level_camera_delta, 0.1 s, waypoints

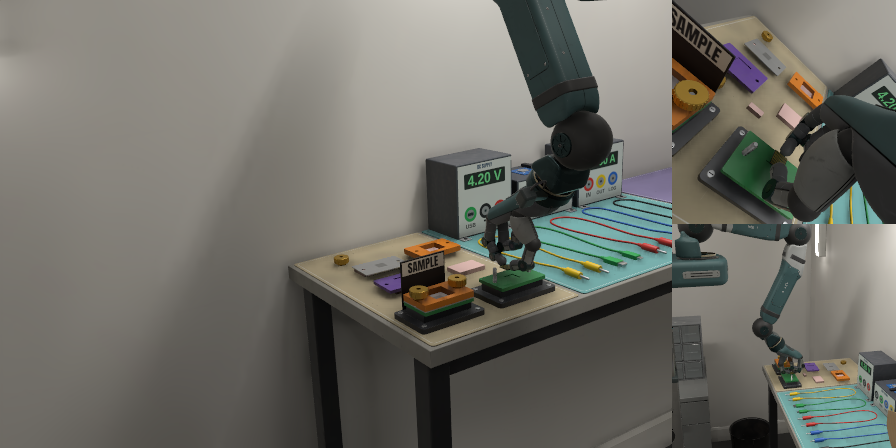R 229 397 1021, -3 100 0, -48 -1 88, 5, tips 18 32 106, 19 60 108, 6 45 64. Camera 430, -2 29 96, 100 8 0

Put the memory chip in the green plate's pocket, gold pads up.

R504506492500500500497t500501499i501496498m500500500
